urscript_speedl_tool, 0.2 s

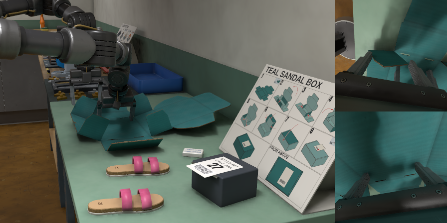R -191 445 1467, -13 91 40, -95 0 -31, 110. L -300 384 1489, 1 100 -4, 95 1 31, 89. Base. Camera 463, 0 27 96, 100 -1 0

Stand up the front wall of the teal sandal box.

speedl(in_tool([0.000, 0.000, 0.000, 0.00, 0.00, 0.00]), a=5) # right
rq_move(0) # right
speedl(in_tool([0.003, 0.135, -0.066, -0.11, 0.14, -0.03]), a=5) # left
rq_move(51) # left
set_base([0.000, 0.000, 0.00])
